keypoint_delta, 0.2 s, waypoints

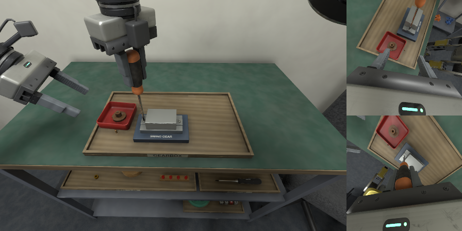R -85 180 292, 0 100 0, 63 0 77, 29. L -234 238 282, 65 75 10, 15 0 -99, 75. Base. Head 3 46. Camera 377, 0 72 69, 100 0 0

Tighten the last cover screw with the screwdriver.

R500504500495500524505500476 L500500500 B500500500
